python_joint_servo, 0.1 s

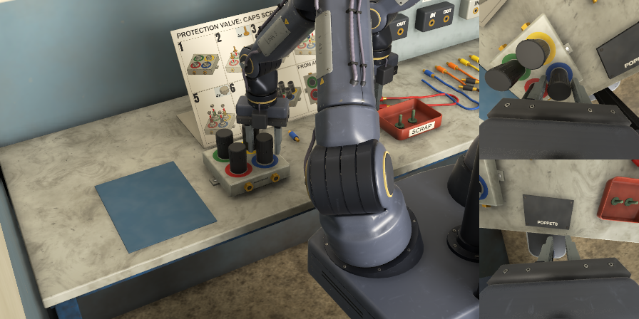R joints -29 30 -15 114 -17 44 21, 398 -116 154, 0 0 -100, 15 -99 0, 24. L joints -43 59 -47 96 29 44 129, 487 107 79, 0 0 -100, -66 -75 0, 50. Torso joints 527. Base. Camera -525 679 860, 73 -37 -57, -48 -88 -5
right.servo_j([-0.514, 0.520, -0.256, 1.989, -0.298, 0.767, 0.360])
right.gripper.move(0.024)
left.servo_j([-0.756, 1.038, -0.821, 1.677, 0.512, 0.764, 2.245])
left.gripper.move(0.050)
torso.move(0.527)
base.move(0.000, 0.000, 0.000)

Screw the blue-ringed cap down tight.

left.servo_j([-0.798, 1.080, -0.897, 1.677, 0.613, 0.796, 2.522])
left.gripper.move(0.010)
